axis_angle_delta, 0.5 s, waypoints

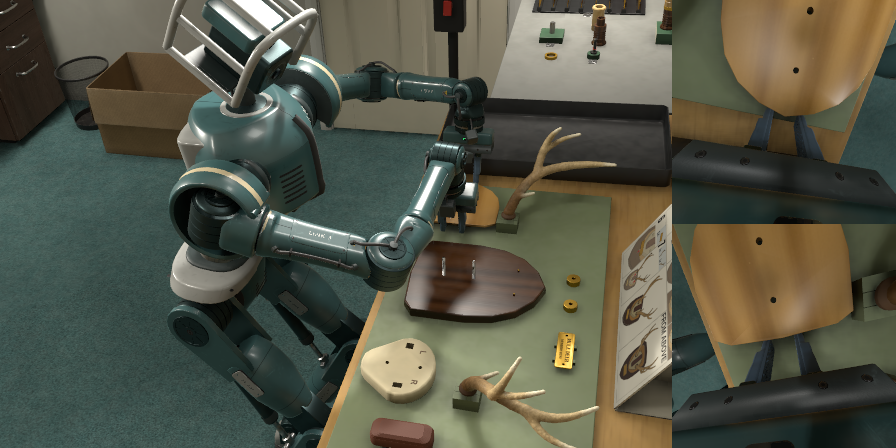R 389 159 28, -1 22 -98, 100 1 0, 30. L 387 341 29, 0 -21 -98, -100 -1 0, 30. Base. Camera 682 -1246 1118, -30 75 -60, 95 30 -10

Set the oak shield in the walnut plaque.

right position: -0.4 1.2 0.4; rotation: 0.96 -0.03 0.27 1.9
left position: -0.1 -1.4 -0.1; rotation: -0.95 0.06 -0.31 2.1; gripper: 3.0
base: 0.0 0.0 0.0
